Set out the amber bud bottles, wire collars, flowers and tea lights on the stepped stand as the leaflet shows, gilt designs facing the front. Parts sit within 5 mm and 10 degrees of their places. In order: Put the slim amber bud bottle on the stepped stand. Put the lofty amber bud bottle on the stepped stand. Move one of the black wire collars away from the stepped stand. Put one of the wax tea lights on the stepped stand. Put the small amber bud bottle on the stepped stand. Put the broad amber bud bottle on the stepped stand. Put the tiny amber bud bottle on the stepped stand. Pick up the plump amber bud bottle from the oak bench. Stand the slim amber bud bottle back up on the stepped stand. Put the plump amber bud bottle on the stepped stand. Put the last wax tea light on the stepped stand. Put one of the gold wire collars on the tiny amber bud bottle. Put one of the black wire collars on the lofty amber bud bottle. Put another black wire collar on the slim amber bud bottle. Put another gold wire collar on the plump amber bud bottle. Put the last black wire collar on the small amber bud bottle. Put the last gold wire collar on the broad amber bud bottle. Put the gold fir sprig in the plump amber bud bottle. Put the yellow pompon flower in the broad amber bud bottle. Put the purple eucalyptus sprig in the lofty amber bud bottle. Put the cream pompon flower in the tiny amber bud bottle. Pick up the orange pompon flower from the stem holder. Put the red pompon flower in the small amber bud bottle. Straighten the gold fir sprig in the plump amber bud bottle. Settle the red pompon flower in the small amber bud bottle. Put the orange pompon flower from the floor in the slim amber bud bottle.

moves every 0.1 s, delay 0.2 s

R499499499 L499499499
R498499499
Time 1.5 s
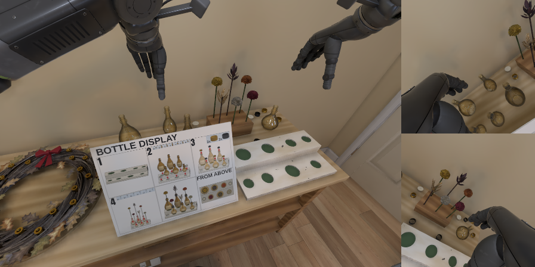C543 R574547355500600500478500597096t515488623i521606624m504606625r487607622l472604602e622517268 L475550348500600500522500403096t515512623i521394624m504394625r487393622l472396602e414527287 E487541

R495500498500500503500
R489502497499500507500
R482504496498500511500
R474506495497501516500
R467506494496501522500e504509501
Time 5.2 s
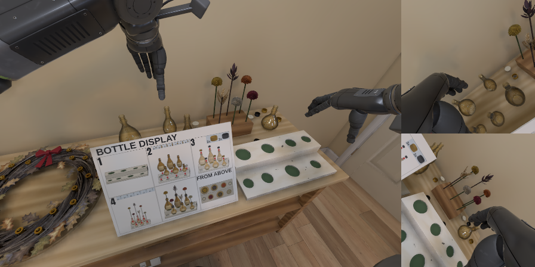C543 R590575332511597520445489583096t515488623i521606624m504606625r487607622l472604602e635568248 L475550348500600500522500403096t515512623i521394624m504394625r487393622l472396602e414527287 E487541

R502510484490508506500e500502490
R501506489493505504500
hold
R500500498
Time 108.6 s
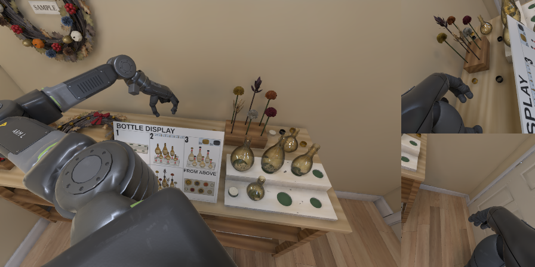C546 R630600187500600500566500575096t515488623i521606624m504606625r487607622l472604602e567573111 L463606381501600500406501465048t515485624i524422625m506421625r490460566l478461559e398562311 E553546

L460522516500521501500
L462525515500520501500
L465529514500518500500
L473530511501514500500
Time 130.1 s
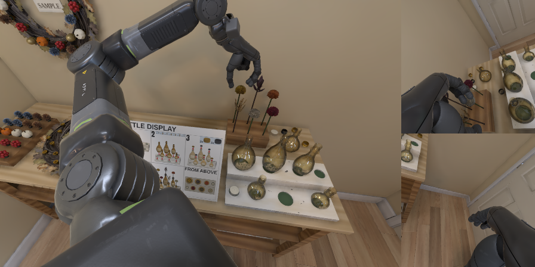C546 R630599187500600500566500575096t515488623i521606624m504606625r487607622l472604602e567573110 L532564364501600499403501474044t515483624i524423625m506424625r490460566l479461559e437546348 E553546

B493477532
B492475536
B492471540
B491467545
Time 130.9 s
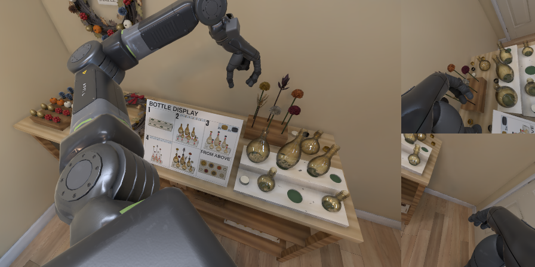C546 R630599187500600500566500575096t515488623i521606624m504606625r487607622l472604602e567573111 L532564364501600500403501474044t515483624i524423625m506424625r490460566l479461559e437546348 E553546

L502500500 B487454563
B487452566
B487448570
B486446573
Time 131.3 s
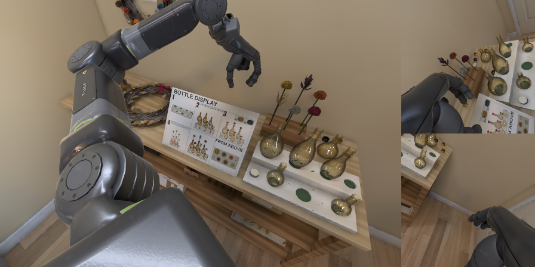C546 R630599187500600500566500575096t515488623i521606624m504606625r487607622l472604602e567573111 L532564364501600500403501474044t515483624i524423625m506424625r490460566l479461559e437546349 E553546

B486444576
B485442579
B485440581
B485440581
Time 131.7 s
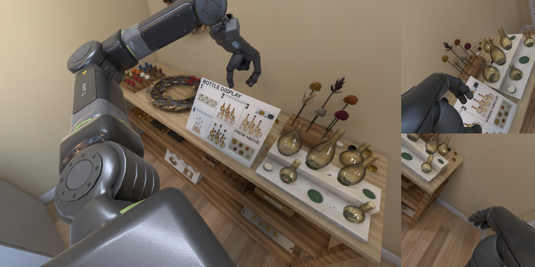C546 R630599187500600500566500575096t515488623i521606624m504606625r487607622l472604602e568573111 L532564364501600500403501474044t515483624i524423625m506424625r490460566l479461559e438546348 E553546

B485437585
B485436587
B485436587
B484434589
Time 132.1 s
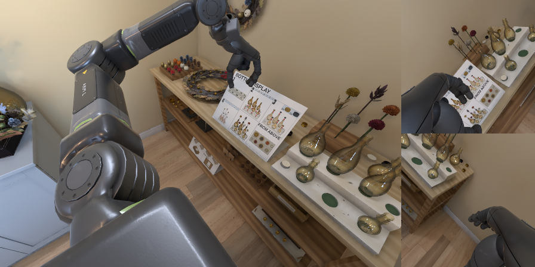C546 R630599187500600500566500575096t515488623i521606624m504606625r487607622l472604602e568573111 L532564364501600500403501474044t515483624i524423625m506424625r490460566l479461559e438546348 E553546

B484434590
B484434590
B484433591
B484432592
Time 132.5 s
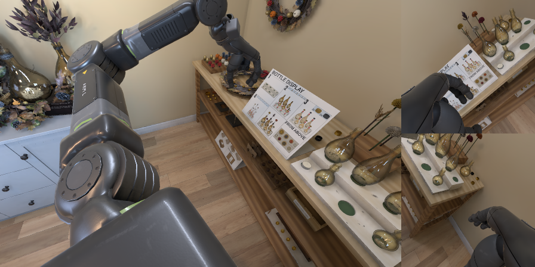C546 R630599187500600500566500575096t515488623i521606624m504606625r487607622l472604602e568573111 L532564364501600500403501474044t515483624i524423625m506424625r490460566l479461559e438546349 E553546

B484432593
B484433591
B483432591
B484433590
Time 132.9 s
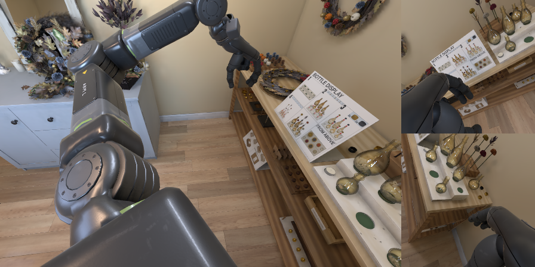C546 R630599187500600500566500575096t515488623i521606624m504606625r487607622l472604602e568573111 L532564364501600500403501474044t515483624i524423625m506424625r490460566l479461559e438546349 E553546

B484434590
B485436587
B484435587
B485437585
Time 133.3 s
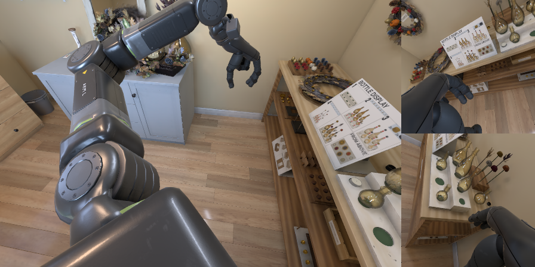C546 R630599187500600500566500575096t515488623i521606624m504606625r487607622l472604602e568573112 L532564364501600500403501474044t515483624i524423625m506424625r490460566l479461559e438546349 E553546

B485438584
B485440582
B485442579
B486444577
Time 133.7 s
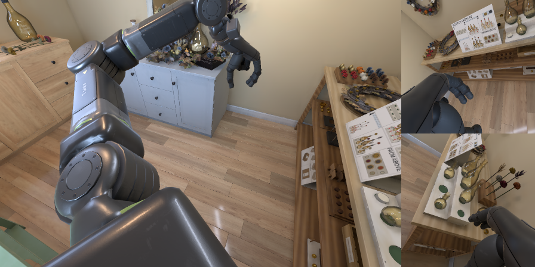C546 R630599187500600500566500575096t515488623i521606624m504606625r487607622l472604602e568573111 L532564364501600500403501474044t515483624i524423625m506424625r490460566l479461559e438546349 E553546

B486445574
B486448571
B487451567
B488452565
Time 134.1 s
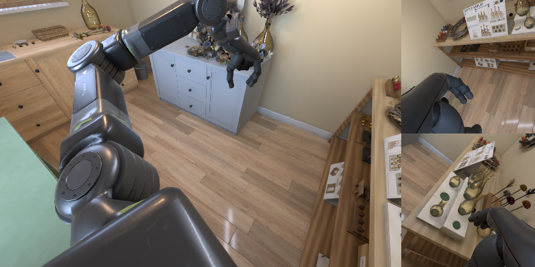C546 R630599187500600500566500575096t515488623i521606624m504606625r487607622l472604602e568573111 L532564364501600500403501474044t515483624i524423625m506424625r490460566l479461559e438546349 E553546

B488455561
B488457559
B489461554
B490464549
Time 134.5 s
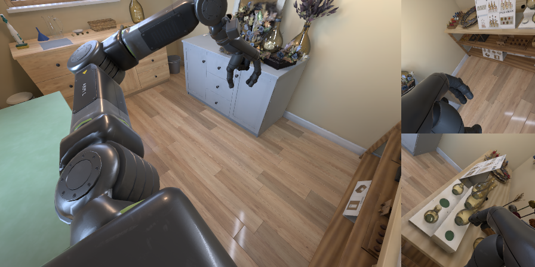C546 R630599187500600500566500575096t515488623i521606624m504606625r487607622l472604602e567573111 L532564364501600500403501474044t515483624i524423625m506424625r490460566l479461559e437546349 E553546

B490466547
B491469542
B492472538
B493476533
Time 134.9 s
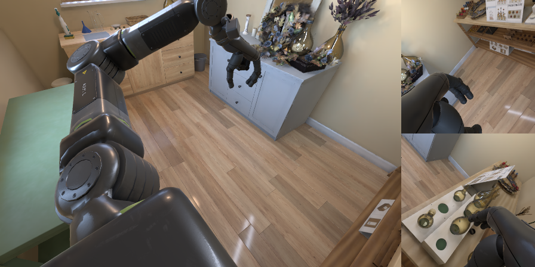C546 R630599187500600500566500575096t515488623i521606624m504606625r487607622l472604602e567573112 L532564364501600500403501474044t515483624i524423625m506424625r490460566l479461559e437546349 E553546

B494479529
B495482524
B496485520
B496489515
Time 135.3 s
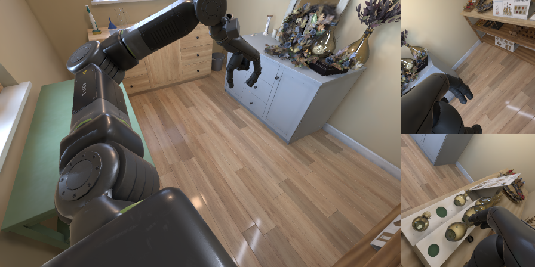C546 R629599187500600500566500575096t515488623i521606624m504606625r487607622l472604602e567573112 L532564364501600500403501474044t515483624i524423625m506424625r490460566l479461559e437546349 E553546

B497493511
B499496506
hold
hold
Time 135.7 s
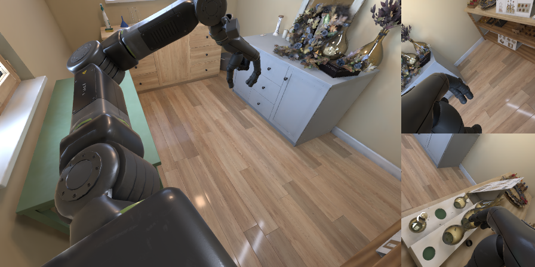C546 R629599187500600500566500575096t515488623i521606624m504606625r487607622l472604602e567573112 L532564364501600500403501474044t515483624i524423625m506424625r490460566l479461559e437546349 E553546

hold
hold
hold
E499500
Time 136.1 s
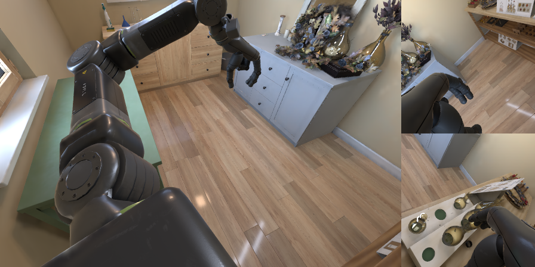C546 R629599187500600500566500575096t515488623i521606624m504606625r487607622l472604602e567573111 L532564364501600500403501474044t515483624i524423625m506424625r490460566l479461559e437546348 E553546

E489499
E469498
E442496
E412495
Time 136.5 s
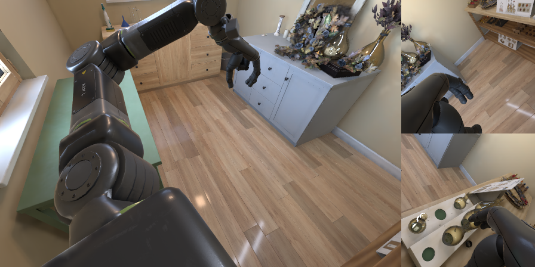C546 R630599188500600500565500576096t515488623i521606624m504606625r487607622l472604602e568573112 L531564364501600500404501474044t515483624i524423625m506424625r490460566l479461559e436546348 E552546

E384494
E360493
E343491
E330491
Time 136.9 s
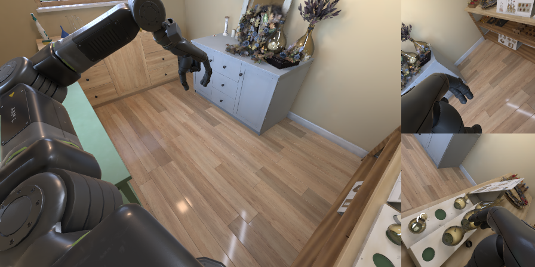C545 R635599229500600500539500592096t515488623i521606624m504606625r487607622l472604602e600573137 L487564366501600500416501446044t515483624i524423625m506424625r490460566l479461559e402546322 E534545

E324490
E326491
E334491
E350492
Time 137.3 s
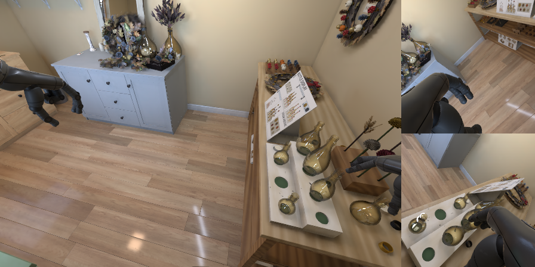C543 R604600313500600500472500596096t515488623i521606624m504606625r487607622l472604602e634574219 L403565326501600500469501405044t515483624i524423625m506424625r490460566l479461559e364547238 E495543

E370493
E396494
E427496
E458497
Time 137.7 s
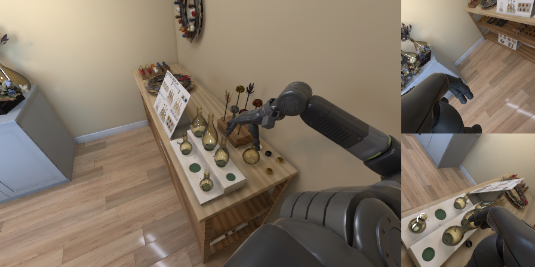C540 R529601357500600500419500559096t515488623i521606624m504606625r487607622l472604602e610575302 L362566244500600501534501406044t515483624i524423625m506424625r490460566l479461559e386548151 E457540

hold
hold
hold
hold
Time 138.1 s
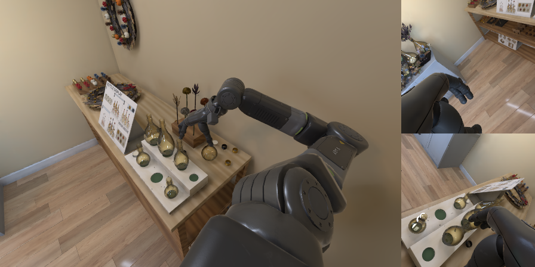C540 R496602360500600500407500537096t515488623i521606624m504606625r487607622l472604602e588575327 L362567209500600501556501417044t515483624i524423625m506424625r490460566l479461559e408548125 E443540

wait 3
Rr500498500
Ri501500500m501500500r500475500l501490505
Ri502500500m502500500r501445484l504460505
Rr502440459l507438484
Ri502500500r502460446l506447458
